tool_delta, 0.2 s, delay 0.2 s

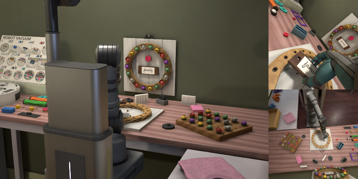R -101 511 1780, 0 100 1, 12 -1 99, 43, tips 13 11 105, 20 66 105, 5 67 105. Base. Camera 1381, 0 25 97, 100 0 0

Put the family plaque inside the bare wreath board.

R462488537500499535485t501518497i499491499m500491498 B500500500
